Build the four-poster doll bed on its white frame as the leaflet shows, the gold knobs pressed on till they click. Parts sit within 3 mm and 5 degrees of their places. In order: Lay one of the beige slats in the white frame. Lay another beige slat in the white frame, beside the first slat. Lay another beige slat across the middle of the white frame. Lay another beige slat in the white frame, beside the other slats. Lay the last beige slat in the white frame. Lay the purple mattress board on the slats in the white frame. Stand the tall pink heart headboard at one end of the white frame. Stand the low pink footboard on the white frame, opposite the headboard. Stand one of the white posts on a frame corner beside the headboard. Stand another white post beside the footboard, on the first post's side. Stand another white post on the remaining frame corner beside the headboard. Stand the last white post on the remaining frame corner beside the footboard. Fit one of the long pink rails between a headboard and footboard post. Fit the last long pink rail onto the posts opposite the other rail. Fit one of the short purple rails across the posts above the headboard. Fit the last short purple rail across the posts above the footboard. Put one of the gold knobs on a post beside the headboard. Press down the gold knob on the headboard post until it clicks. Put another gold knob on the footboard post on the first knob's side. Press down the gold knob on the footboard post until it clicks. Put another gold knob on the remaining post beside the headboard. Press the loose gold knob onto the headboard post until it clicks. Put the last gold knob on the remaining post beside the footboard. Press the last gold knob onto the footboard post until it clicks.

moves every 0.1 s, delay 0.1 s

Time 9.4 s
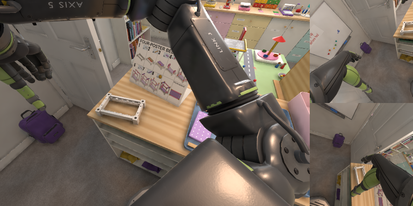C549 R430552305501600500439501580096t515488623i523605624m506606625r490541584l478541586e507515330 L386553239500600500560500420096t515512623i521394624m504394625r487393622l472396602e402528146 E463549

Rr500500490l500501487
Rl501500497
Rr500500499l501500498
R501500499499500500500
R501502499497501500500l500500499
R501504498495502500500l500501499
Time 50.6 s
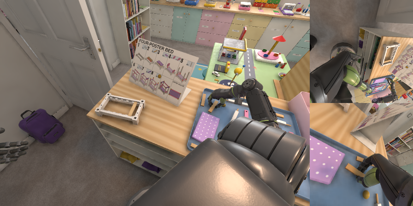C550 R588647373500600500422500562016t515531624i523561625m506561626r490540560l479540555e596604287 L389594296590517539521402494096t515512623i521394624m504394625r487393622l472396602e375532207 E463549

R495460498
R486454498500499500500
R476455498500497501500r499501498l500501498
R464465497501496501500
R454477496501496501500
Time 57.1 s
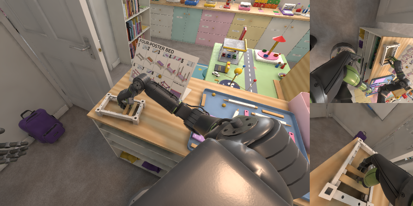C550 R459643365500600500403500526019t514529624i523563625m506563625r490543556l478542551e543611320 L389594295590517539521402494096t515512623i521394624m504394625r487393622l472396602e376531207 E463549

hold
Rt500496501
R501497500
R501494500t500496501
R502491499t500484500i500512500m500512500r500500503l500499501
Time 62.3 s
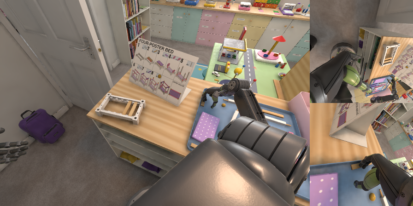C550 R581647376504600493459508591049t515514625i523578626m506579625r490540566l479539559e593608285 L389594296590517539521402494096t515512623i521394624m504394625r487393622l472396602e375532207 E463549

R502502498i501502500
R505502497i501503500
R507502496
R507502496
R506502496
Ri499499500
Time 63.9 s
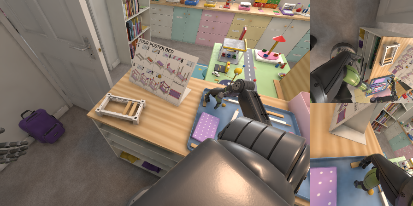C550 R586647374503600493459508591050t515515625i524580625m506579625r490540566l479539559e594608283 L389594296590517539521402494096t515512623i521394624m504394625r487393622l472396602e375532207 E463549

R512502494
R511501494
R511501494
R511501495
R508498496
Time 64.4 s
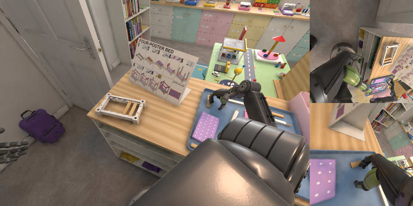C550 R592647372504600493459508591049t515515625i523578625m506579625r490540566l479539559e595607281 L389594296590517539521402494096t515512623i521394624m504394625r487393622l472396602e375532207 E463549

R504495498499500500500t500505500i500495500m500495500
R500489502500498500500
R498486505500496500500i501495500m500495500
R497490506501491501500t500504500i501495500m500495500
R497496506501487501500t500504500m500495500
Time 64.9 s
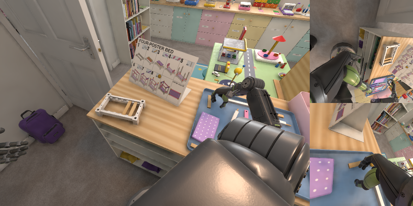C550 R592643374503600493452507588038t515519625i524572625m506573625r490540566l479539559e597604284 L389593296590517539521402494096t515512623i521394624m504394625r487393622l472396602e375532207 E463549

R497498505501485501500t500504500i500497500
R497499505501484502500
R498499505501484502500t500510498i499495499m500496499r500501498l500501499
R498499506502483501500t500502500i499500500m500499500r500500501l500500501
R498499506502483501500i500501500r500500501l500500501
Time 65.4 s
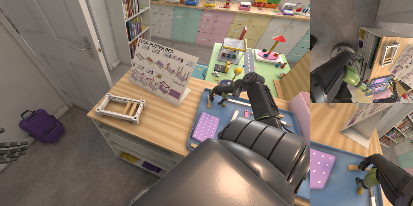C550 R591643377503600496431505572026t515527624i524567625m506568625r490540565l479539559e598601290 L389593296590517539521402494096t515512623i521394624m504394625r487393622l472396602e375532207 E463549

R497499505501484502500m500502501l500500501
R498498505501484502500m500501500
R498499505501484501500
R498499505501486501500
R498498504501488501500
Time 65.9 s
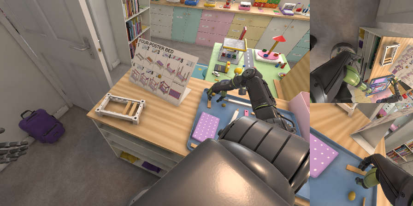C550 R589643381501600499412501547029t515525625i524569625m506569625r490540566l479539560e597596300 L389593296590517539521402494096t515512623i521394624m504394625r487393622l472396602e375532207 E463549

R498498504501491501500
R497499504501494501500
R498499503
R499499500500499500500
R500498499
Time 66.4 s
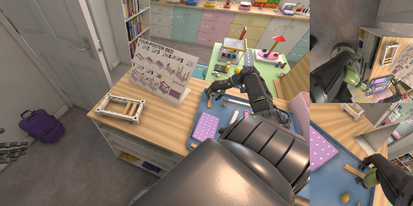C550 R588643383499600500407499536029t515525625i524570625m506569625r490540566l479539560e595593306 L389594295590517539521402494096t515512623i521394624m504394625r487393622l472396602e375532207 E463549

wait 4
R499498498
hold
hold
hold
R496497494500498500500t500503499i500499500m500499500
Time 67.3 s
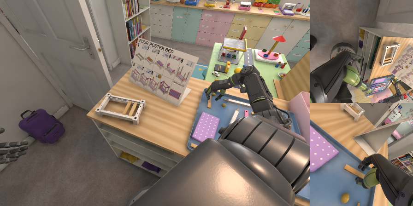C550 R588643383500600500407500535029t515525625i524570625m506569625r490540566l479539560e595593306 L389593295590517539521402494096t515512623i521394624m504394625r487393622l472396602e375532207 E463549

R493495489500496500500t500508498i500497499m500497499r500500498l500500498
R492497487500496500500t500503500i500499500m500499500r500500499l500500499
R493500489500497500500t500505499i500498499m500498499r500500498l500500499
R497501493t500496501i500500501m500501501r500500501l500500501
R499500497
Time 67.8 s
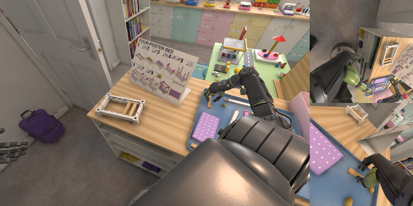C550 R585643378500600500405500530021t515531624i524567625m506567624r490540565l478539559e596595302 L389593295590517539521402494096t515512623i521394624m504394625r487393622l472396602e375532207 E463549

hold
hold
R500501500
R500503501
R500506500
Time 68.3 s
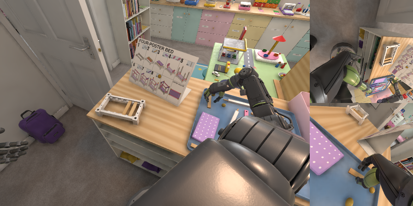C550 R585644378500600500405500530026t515527624i524568626m506568626r490540566l478539559e596596302 L389593295590517539521402494096t515512623i521394624m504394625r487393622l472396602e375532207 E463549

R500509499
R500510499
R499509499
R499507499
R500505499
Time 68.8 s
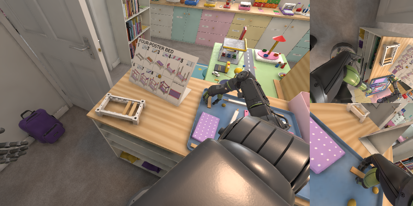C550 R585649379500600500405500530026t515527624i524568626m506568626r490540566l478539559e595597303 L389593295590517539521402494096t515512623i521394624m504394625r487393622l472396602e375532207 E463549

hold
hold
hold
R499501499
Rt500505500i500494500m500495500
Rm500495500
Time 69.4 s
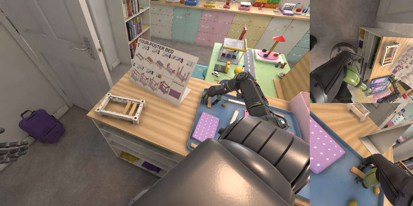C550 R585650379500600500405500530026t515526624i524567625m506567625r490540566l478539559e594597303 L389594296590517539521402494096t515512623i521394624m504394625r487393622l472396602e375532207 E463549

Ri500494500m500495500
Rt500504500i500493499m500495500
Rt499500500i500497500m500499500
Rt500505499i499497499m500498499r500500499
Rt501510497i499496498m500497498r500500497l501500498
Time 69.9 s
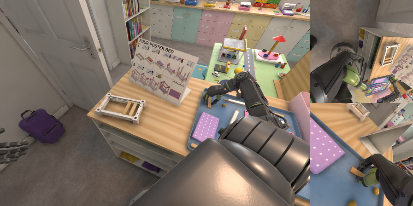C550 R584650379499600500405499530018t515529625i524562626m506562626r490540566l478539559e594597303 L389594296590517539521402494096t515512623i521394624m504394625r487393622l472396602e375532207 E463549

Rt501513496i499494498m500495498
Ri499494498r500500497l501501497
R500501498i499493498m499494498r500500497l501500497
R500500498
R500492498r500500497l500500498
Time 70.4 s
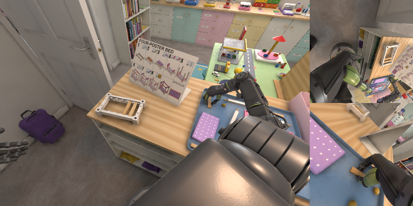C550 R584650379499600500405499530015t515531624i524562625m506562625r490540562l479540556e594597303 L389594296590517539521402494096t515512623i521394624m504394625r487393622l472396602e375532207 E463549

R498482497
R492471494r500500497l500500498
R484466490
R472470483501500500500r500501498l500501498
R461478477
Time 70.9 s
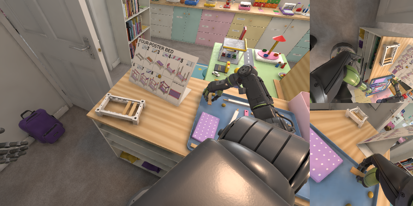C550 R577636375500600501405500530015t515531624i524562625m506562625r491540558l479540553e597598298 L389593295590517539521402494096t515512623i521394624m504394625r487393622l472396602e375532207 E463549

R456487473500499501500
R454493472500499502500r499501499l500501499
R454498472501499502500
R454499473
R454499473501499502500t502512497r500501499l500501499
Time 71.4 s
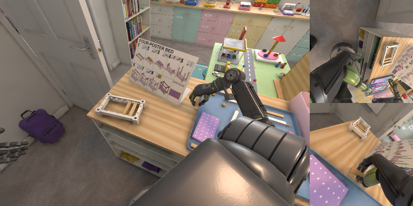C550 R552633361499600502404498529015t515531624i524562625m506562625r490541557l478541552e594606287 L389594296590517539521402494096t515512623i521394624m504394625r487393622l472396602e375532207 E463549

R453499473
R453499475501499502500
R451499478
R450499483501499502500
R449499489
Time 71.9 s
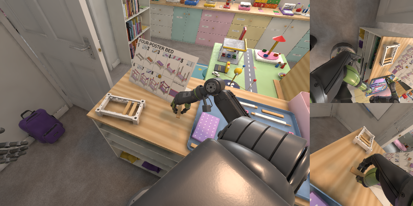C550 R525633349496600504404495527015t515531624i524562625m506562625r490542556l478542551e589612285 L389594296590517539521402494096t515512623i521394624m504394625r487393622l472396602e375532207 E463549

R448499496501499501500
R448498501502499502500
R448498505e466511524
R449499509501500502500e461511524
R449499511501499502500e460509525
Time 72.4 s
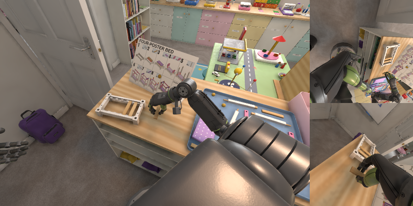C550 R496633350494600505404493526015t515531624i524562625m506562625r490542556l478542551e573617298 L389594296590517539521402494096t515512623i521394624m504394625r487393622l472396602e375532207 E463549

R449499512502499502500e459506523
R449499512e457504520
R450499512e455502518
R450500512501499501500
R450500512
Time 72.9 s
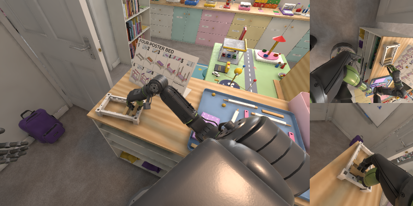C550 R471633357492600506404491525015t515531624i524562625m506562625r490542556l478542551e554619308 L389594295590517539521402494096t515512623i521394624m504394625r487393622l472396602e376531207 E463549

R455502511501500501500
R462504509501500501500
R474508507
R485509504
R495506502
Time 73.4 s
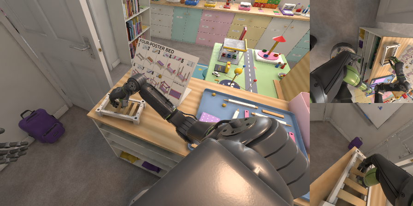C550 R450636362492599507403490524015t515531624i524562625m506562625r490542556l478542551e535616314 L389594295590517539521402494096t515512623i521394624m504394625r487393622l472396602e376531207 E463549

R500502501
hold
hold
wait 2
R502499500
R503499500
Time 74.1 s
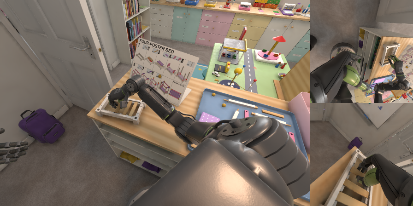C550 R449637362491599508403490524015t515531624i524562625m506562625r490542556l478542551e534617313 L389594295590517539521402494096t515512623i521394624m504394625r487393622l472396602e376531207 E463549

Rt500512497m500495498r500501500
hold
R501499500
hold
R501500501
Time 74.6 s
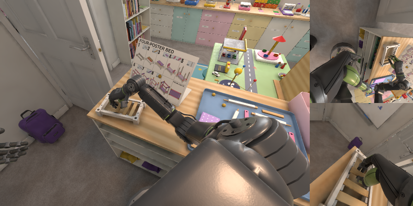C550 R449637362491599508403490524015t515531624i524561625m506562625r490543556l478542551e534617313 L389594295590517539521402494096t515512623i521394624m504394625r487393622l472396602e376531207 E463549

R502502502501501501500
R502503502
R501503501500501501500
R501503499
R501502497
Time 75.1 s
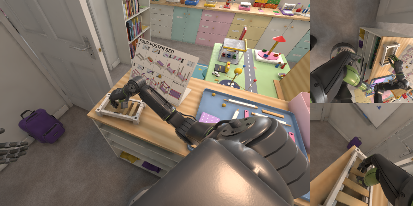C550 R450639363490599508404488526015t515531624i524561625m506562625r490543556l478542551e535617312 L389594295590517539521402494096t515512623i521394624m504394625r487393622l472396602e376531207 E463549

R501501498499500500500
R501501500496500501500
R501502501495500501500t502513496
R501503501
R502502500
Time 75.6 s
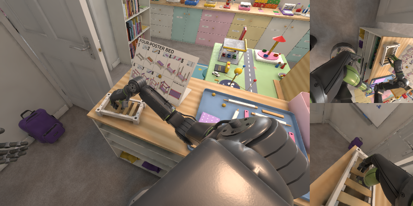C550 R449640363490599503404489526015t515531624i524561625m506562625r490543556l478542551e534617313 L389594295590517539521402494096t515512623i521394624m504394625r487393622l472396602e376531207 E463549

R503501499
R503500499500500498500
R501501500498500493500
R499502501498500492500
R499503501499500495500
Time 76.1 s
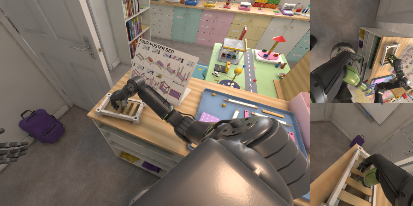C550 R450642363496600501404496526015t515532624i524562626m506562625r490543556l478542551e533616314 L389594295590517539521402494096t515512623i521394624m504394625r487393622l472396602e376531207 E463549

R500502500500500498500
R501500500500500499500
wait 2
Rt501509498i499495499m500496498
Rt500503499i500498499m500498499
Rt500499500i500501500m500501500
Rt500497500i500503500m500503500
Rt500497500i500504500m500504500
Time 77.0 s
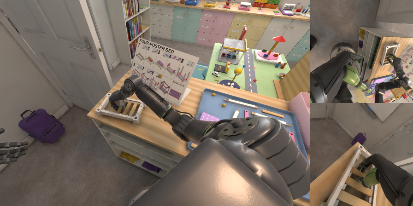C550 R450643363499600501403499526018t515530624i524563626m506563625r490543556l478542551e531615315 L389594295590517539521402494096t515512623i521394624m504394625r487393622l472396602e376531207 E463549

hold
hold
Ri500501500
hold
R501496499
R501492499t500504500i499494500m500495500r500497510l501497509
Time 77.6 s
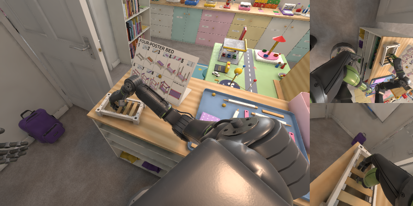C550 R450643363499600501403499526023t515528624i524566626m506566625r490543556l478542551e531615315 L389594295590517539521402494096t515512623i521394624m504394625r487393622l472396602e376531207 E463549

R502489499
R504486498t500505500i499494500m500495500
R512479495t500504500i500494500m500495500
R522473490500499500500t500504500i500494500m500495500
R534478483499497500500t500504500i500494500m500495500
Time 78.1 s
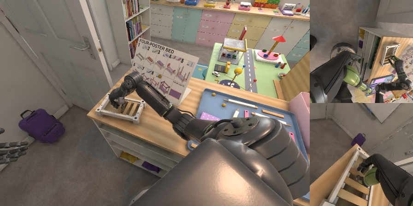C550 R453634361499600501403499526011t515533624i524559626m506560625r490540566l479539560e535614316 L389594295590517539521402494096t515512623i521394624m504394625r487393622l472396602e376531206 E463549

R544487478499495500500t500504500i500494500m500495500e533507491
R548495476499493500500t500504500i500495500m500495500
R549500476499491500500t500504500m500495500
R549503476499490499500t500504500m500496500
R549504475499490499500t499505500
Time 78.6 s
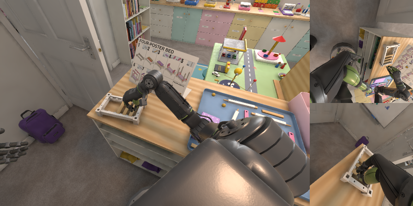C550 R476630349499600501401499514000t516539624i524551626m506552626r490540566l479539560e557617309 L389594295590517539521402494096t515512623i521394624m504394625r487393622l472396602e376532207 E463549

R548504475499490500500t500507498i499496498m500496498l500500499e543499478
R548504476499490500500t501514495i498492497m499493496r500500498l500500497e542497475
R549504476499490500500t501514494r500500497l501500497e542493474
R549504475500490500500t501508497i499496498m500496498r500500497e541490471
R548504475500490499500t500502499i499498499m500499499r500500497l501501497e538489469
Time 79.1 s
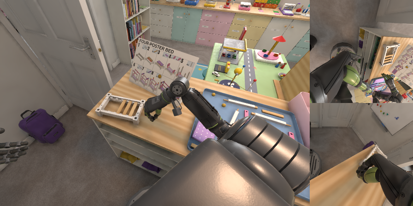C550 R500632337499600501400499497000t515543624i524550626m506550625r490540564l479539557e576616298 L389594295590517539521402494096t515512623i521394624m504394625r487393622l472396602e376532207 E463549

R548504475499490499500r500500497l500500498e533487467
R548504476499490500500l500500498e530487464
R548504476499490500500r500501498l500501499e526487462
R549504475499490499500l500501500e522486461
R549504475499490499500e518485461
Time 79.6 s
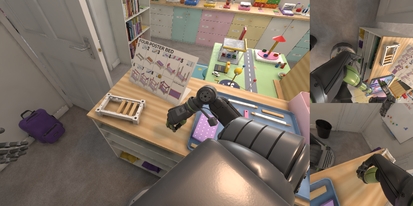C550 R528634323499600501403499477000t515542624i523550625m506550625r490540560l479540554e596608274 L389594296590517539521402494096t515512623i521394624m504394625r487393622l472396602e375532207 E463549

R548505475499491500500i500498499r499501500
R548506476499493500500
R543508478500496499500
R536511482500498499500
R525513487
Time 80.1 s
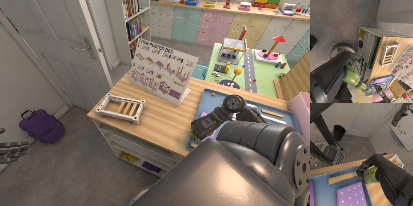C549 R552638311500600501406500465000t515542624i524550625m506550625r490541560l479541555e601600253 L389594296590517539521402494096t515512623i521394624m504394625r487393622l472396602e375532208 E463549

R514513493
R506508497
hold
R500500500
R500500500
